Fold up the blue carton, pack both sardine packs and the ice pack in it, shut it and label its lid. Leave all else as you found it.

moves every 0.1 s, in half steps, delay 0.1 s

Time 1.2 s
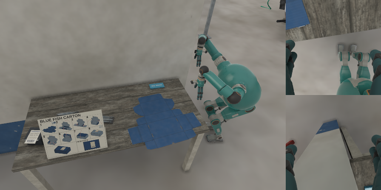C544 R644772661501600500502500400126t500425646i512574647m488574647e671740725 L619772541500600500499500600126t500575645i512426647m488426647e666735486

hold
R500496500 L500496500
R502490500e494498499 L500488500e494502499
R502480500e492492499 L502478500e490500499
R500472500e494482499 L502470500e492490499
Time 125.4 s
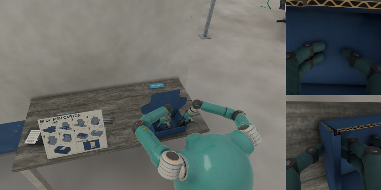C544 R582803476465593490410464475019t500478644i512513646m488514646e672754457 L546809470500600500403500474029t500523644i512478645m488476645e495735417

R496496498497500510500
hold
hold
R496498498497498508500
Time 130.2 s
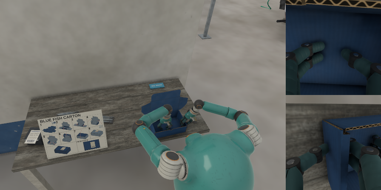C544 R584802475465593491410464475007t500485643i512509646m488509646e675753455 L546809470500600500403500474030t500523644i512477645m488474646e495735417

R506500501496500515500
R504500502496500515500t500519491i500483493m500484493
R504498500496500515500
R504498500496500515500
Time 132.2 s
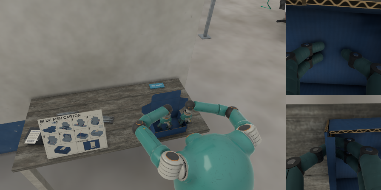C544 R584803475500600500404500473003t500486643i512506645m488506645e657749464 L546809470500600500403501474030t500522644i512477645m488474646e495735417

hold
Rt500515493i500490497m500491497
Rt500505498i500496499m500497499
Rt500499500i500501500m500501500
Rt500498500i500502500m500502500
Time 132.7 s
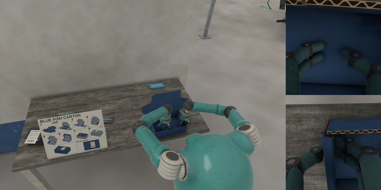C544 R584804475501600501404501473005t500485643i512507645m488507645e657749464 L546809470500600500403501474030t500522644i512477645m488474646e495735417

Rt500497501i500503500m500503500
Rt500496501i500503500m500503500
Rt500488501i500516500m500517500
Rt500490501i500519500m500519500
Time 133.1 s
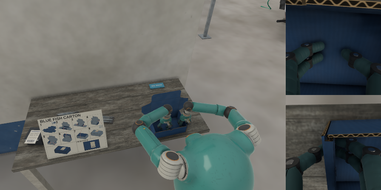C544 R585805475502600500404502473012t500482644i512511646m488511645e657750463 L546809470500600500403500474030t500523644i512477645m488474646e495735417

Rt500494501i500514501m500514501
Rt500498501i500506501m500505501
Ri500500501
R498498500
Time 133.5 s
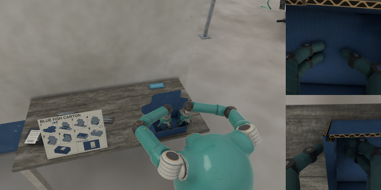C544 R585805475502600500404502473036t500473645i512527646m488526646e657750463 L546809470500600500403500474030t500522644i512477645m488474646e495735417

R498496500
R498494502
R500494502
hold
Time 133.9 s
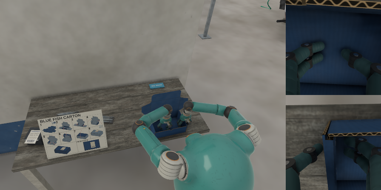C544 R585804475501600500404501473036t500473645i512526647m488526646e657749464 L546809470500600500403500474030t500522644i512477645m488474646e495735417

hold
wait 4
R500504500
hold
hold
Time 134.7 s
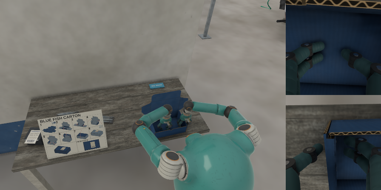C544 R585804475502600500404502473036t500473645i512526647m488526646e657749464 L546809470500600500403500474030t500522644i512477645m488474646e495735417

hold
R498472502
R498444502
R498432502
R500436504e500452520
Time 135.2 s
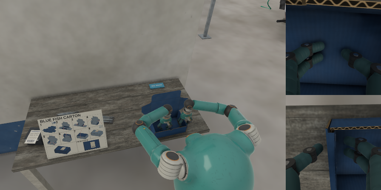C544 R585794475501600500404502473036t500473645i512526647m488526646e657745465 L546809470500600500403500474030t500522644i512477645m488474646e495735417

R506446517e509442521
R512462533e512456513
R515488545498500502500e514480502
R516506548
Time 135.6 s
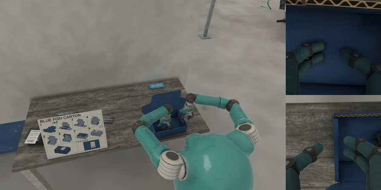C544 R587785481501600500404501473036t500473645i512526647m488526646e659736468 L546809470500600500403500474030t500522644i512477645m488474646e495735417

R512516533
R503518512
R498520502
R498520500
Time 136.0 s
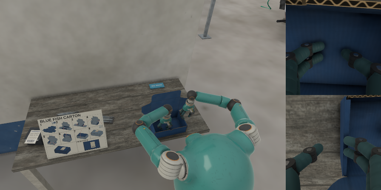C544 R588788485500600500404500473034t500473645i512524646m488524646e660736468 L546809470500600501403501474030t500522644i512477645m488474646e495735417

R502520500i500502501m500502501
R502520502500502498500
Ri500504502m500504502
hold
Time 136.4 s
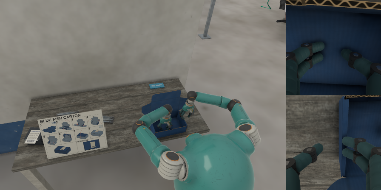C544 R588788485499600500404499473033t500473645i512523645m488523645e660737468 L546809470500600501403501474030t500522644i512477645m488474646e495735417

Ri500505502m500505502
Ri500506503m500506503
hold
Ri500506503m500506503
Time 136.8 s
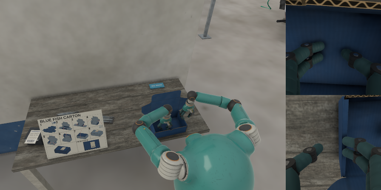C544 R588788485498600500404498473034t500473645i512524646m488524646e660737468 L546809470500600501403500474030t500522644i512477645m488474646e495735417

Ri500506503m500506503
R502518502i500506503m500506503
Ri500507502m500507502
R502516502i500507502m500507502 L496514498
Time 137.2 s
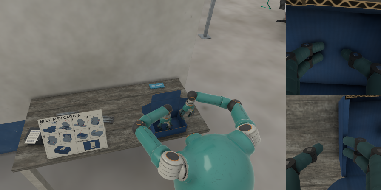C544 R588788485498600500404498473034t500473645i512525646m488525647e661737468 L546809470500600501403500474030t500522644i512477645m488474646e495735417

R504490500 L496482498
R506456497 L496438498
R523442487502504498500i500502500m500502500 L500400502t500503500i500497500e485440506
R551456472500506500500i500497499m500497499 L502394498t500502500e489436505
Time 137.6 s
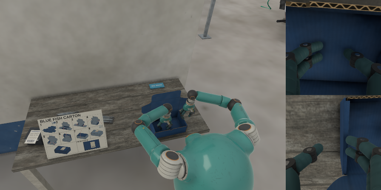C544 R589782485500600500404500473041t500473645i512531648m488531648e662733469 L545800470500600500403500474037t500527646i512474647m488473646e492728418

R570484460498508500500i500495498m500495498 L495402493i500499500e484444498
R574496461500508498500i500496499m500496499 L483408490500498500500
R574504459500508498500 L462418482502494500500
R572506459498510500500 L442430471504490500500
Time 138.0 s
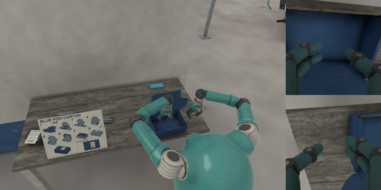C544 R604778476500600501402500479036t500473645i512527647m488527647e679730463 L543778469500600502404500473039t500529645i512472646m488473646e486717416

R547504472 L433436464506490501500
R519502490 L429440464506490501500
L428442466506488499500
L428442466506488499500
